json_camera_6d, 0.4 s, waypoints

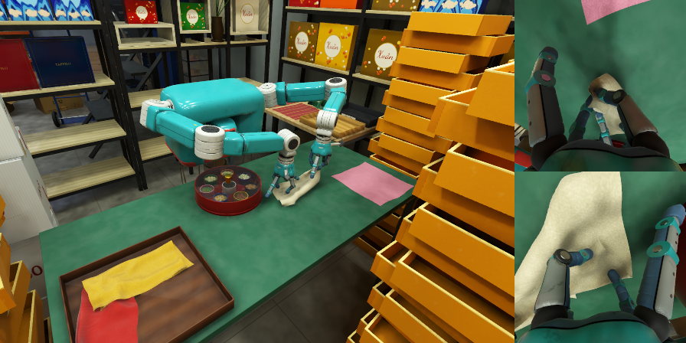R 104 69 1111, -4 85 52, -70 -39 60, 35, tips 0 -23 123, 93 0 111, 0 26 123, -94 0 111. L 258 -15 1160, -4 85 53, 87 29 -40, 0, tips 0 0 122, 75 0 122, 0 -13 122, -75 0 122. Base. Camera 648, 4 -85 -52
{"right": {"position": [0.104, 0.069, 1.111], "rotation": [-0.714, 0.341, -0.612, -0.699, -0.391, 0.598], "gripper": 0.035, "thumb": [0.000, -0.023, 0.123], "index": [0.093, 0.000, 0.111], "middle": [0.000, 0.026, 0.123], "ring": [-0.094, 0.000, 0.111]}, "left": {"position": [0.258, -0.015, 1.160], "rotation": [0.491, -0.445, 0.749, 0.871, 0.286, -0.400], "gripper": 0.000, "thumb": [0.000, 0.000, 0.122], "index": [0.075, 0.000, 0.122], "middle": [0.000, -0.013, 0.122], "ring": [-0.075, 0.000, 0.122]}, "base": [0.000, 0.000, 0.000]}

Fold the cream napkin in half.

{"right": {"position": [0.104, 0.072, 1.111], "rotation": [-0.714, 0.339, -0.612, -0.699, -0.390, 0.600], "gripper": 0.019, "thumb": [0.000, -0.014, 0.124], "index": [0.097, 0.000, 0.108], "middle": [0.000, 0.018, 0.123], "ring": [-0.097, 0.000, 0.108]}, "left": {"position": [0.258, -0.015, 1.159], "rotation": [0.491, -0.445, 0.749, 0.871, 0.286, -0.400], "gripper": 0.000, "thumb": [0.000, -0.023, 0.102], "index": [0.076, 0.000, 0.121], "middle": [0.000, 0.021, 0.094], "ring": [-0.075, 0.000, 0.122]}, "base": [0.000, 0.000, 0.000]}
